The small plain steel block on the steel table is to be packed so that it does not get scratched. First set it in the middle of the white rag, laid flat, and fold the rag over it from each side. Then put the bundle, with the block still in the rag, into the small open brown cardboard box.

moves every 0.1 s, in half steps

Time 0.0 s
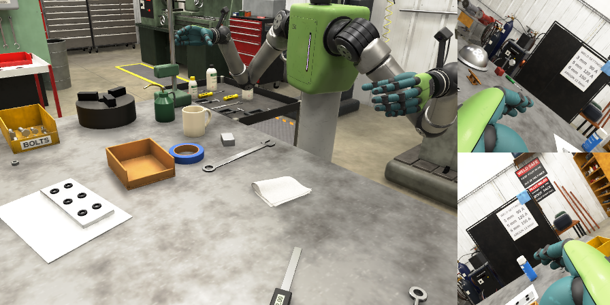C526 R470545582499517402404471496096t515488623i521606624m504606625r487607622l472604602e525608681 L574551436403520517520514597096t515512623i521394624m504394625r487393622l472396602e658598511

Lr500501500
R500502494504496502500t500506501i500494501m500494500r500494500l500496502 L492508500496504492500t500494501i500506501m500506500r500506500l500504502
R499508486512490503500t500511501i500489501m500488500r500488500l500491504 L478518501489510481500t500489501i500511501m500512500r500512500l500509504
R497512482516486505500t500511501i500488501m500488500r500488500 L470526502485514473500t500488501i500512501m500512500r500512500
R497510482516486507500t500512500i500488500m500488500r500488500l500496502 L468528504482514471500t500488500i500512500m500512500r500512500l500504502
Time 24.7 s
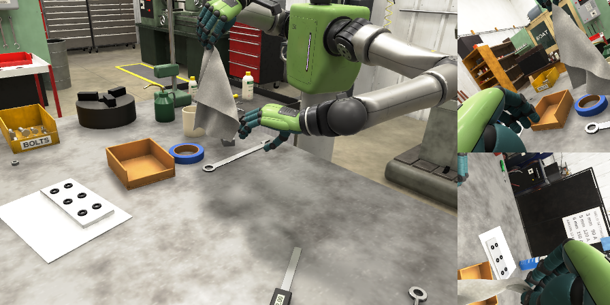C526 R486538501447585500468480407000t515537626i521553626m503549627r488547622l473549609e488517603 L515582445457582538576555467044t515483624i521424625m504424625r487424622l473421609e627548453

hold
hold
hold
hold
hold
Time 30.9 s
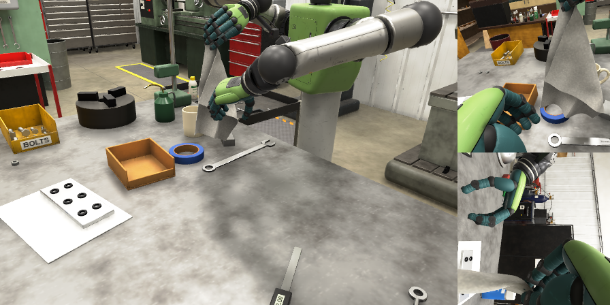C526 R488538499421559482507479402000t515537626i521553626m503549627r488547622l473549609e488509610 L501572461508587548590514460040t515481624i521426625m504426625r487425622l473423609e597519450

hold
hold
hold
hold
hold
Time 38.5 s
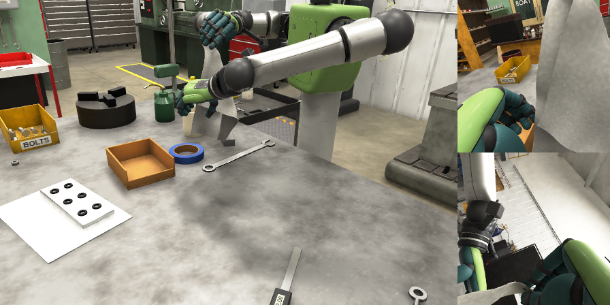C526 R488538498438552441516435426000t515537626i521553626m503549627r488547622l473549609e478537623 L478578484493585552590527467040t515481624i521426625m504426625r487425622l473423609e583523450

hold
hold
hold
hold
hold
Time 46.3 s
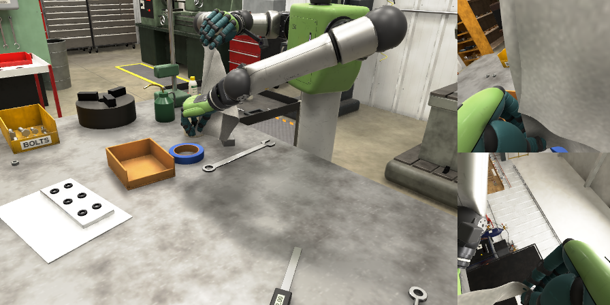C526 R488538498438552441516435426000t515537626i521552626m503549627r488547622l473549609e478537623 L476591486492592538594520471000t515461626i522447626m504448626r487453621l472451610e580522451

R520492501504502496500 L550482457488492497500
R526492501506502496500 L562474451488490497500
R522496501508502494500 L560474451488490497500
R522500499508502494500 L558474453486490497500
R526504497508502496500 L558474455486492497500
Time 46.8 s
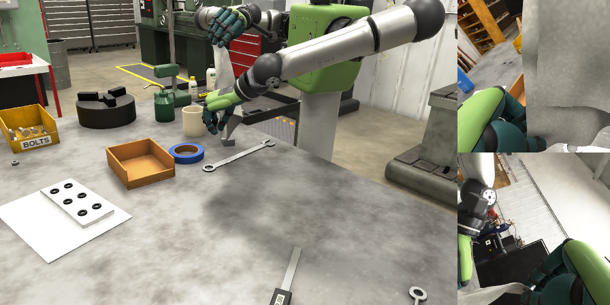C526 R494537498440558445511439422000t515537626i521552626m503549627r488547622l473549609e479532620 L492584472491596525596515478000t515461626i522447626m504448626r487453621l472451610e598517451

R524506497506502496500e507484484 L558474455488492495500
R524510495506502494500 L558476455488492495500
R524512495506502494500 L554476459488492495500
R522516493508504496500 L552478461488492497500e560514507
R524520493508502496500 L554480461486492497500e555494513
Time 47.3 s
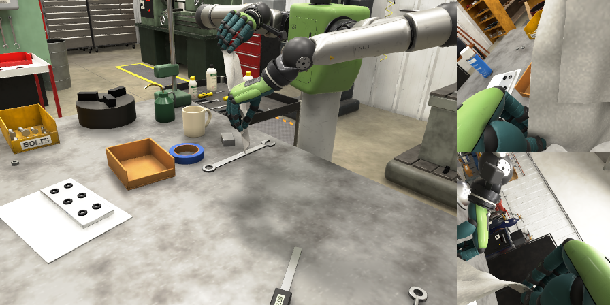C526 R500541497441564451507443418000t515537626i521552626m503549627r488547622l473549609e481530615 L508578459492599514598510485000t515461626i522447626m504448626r487453621l472451610e616519452

R526524491506502494500 L556480461486492495500e549470521
R525530489506502494500 L556478461486492495500e543452526
R525532487508502496500 L554482463488490495500
R527536485508502496500e513496471 L554484463488490497500
R527540483506504494500e514496469 L554484465486490497500
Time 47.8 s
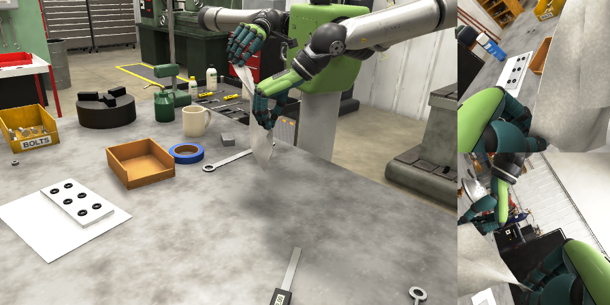C526 R508550494444570456502448415000t515537626i521552626m503549627r488547622l473549609e483531608 L523573449495600500600505493000t515461626i522447626m504448626r487453621l472451610e629508459

R527542481506504494500e514506467 L554484467486492495500
R527544481506502494500e514516467 L552486469488492495500
R529548478506502496500 L551488471488490497500
R531550476506502496500 L551490473486490497500
R533552474508502494500 L551490477486490497500
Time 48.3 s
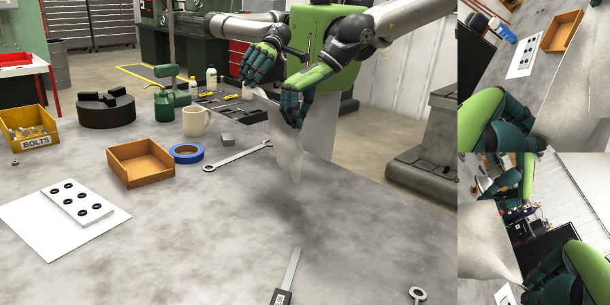C526 R516563488447575461498453412000t515538626i521552626m503549627r488547622l473549609e488535598 L538569440499599487600502502000t515460626i522447626m504448626r487453621l472451610e638498469

R531550472508502494500 L545490480488492497500
R519532483 L529492486492494496500
hold
hold
R500500500
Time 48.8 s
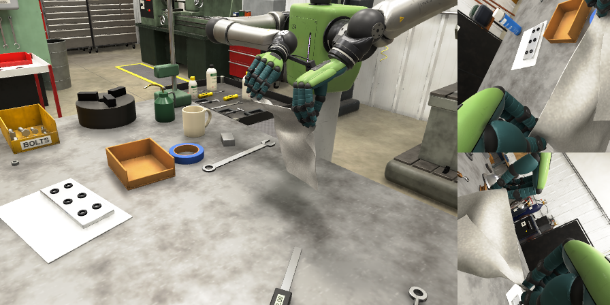C526 R519568485448577463496455411000t515538626i521552626m503549627r488547622l473549609e491539593 L543568438501598482600500506000t516460626i522446627m504448626r487453621l472451610e641493474

hold
hold
hold
hold
hold
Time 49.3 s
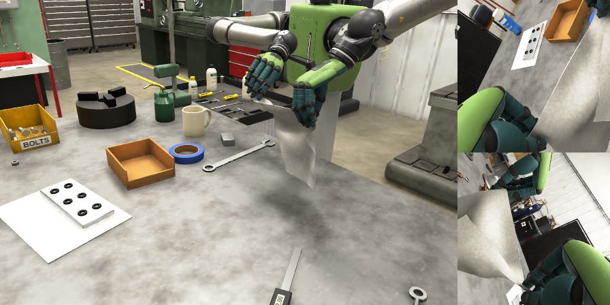C526 R519568485448577463496455411000t515538626i521552626m503549627r488547622l473549609e491539593 L543568438501598482600500506000t516460626i522446627m504448626r487453621l472451610e641493474

hold
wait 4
R498502502494488508500
R498502504489476517500e480520531
R498504506487472519500e476540539
R500504506487472519500e478552541
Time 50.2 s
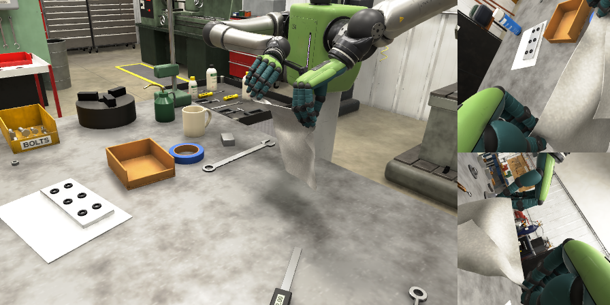C526 R519568485447568449516449415000t515538626i521553626m503549627r488547622l473549609e488543598 L543568438501598483600500506000t516460626i522446627m504448626r487453621l472451610e641493474

R498504506487470519500e482554543
R496504506487470519500
R498506506487470519500
R500506504487472519500
R498504504487472519500
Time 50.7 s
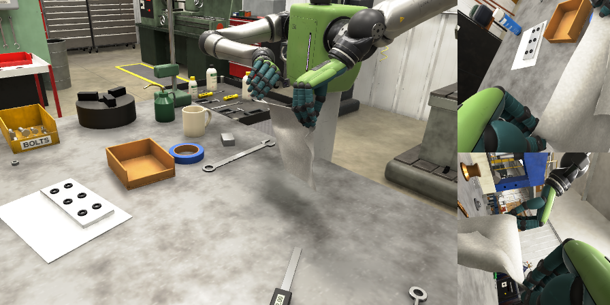C526 R519569485454551428547445431000t515538626i521553626m503549627r488547622l473549609e484553609 L543568438501598483600500506000t516460626i522446627m504448626r487453621l472451610e641493474

R496504504487470519500
R496504504487470517500
R496504504487470517500
R496504504487472519500
R496506504487472519500
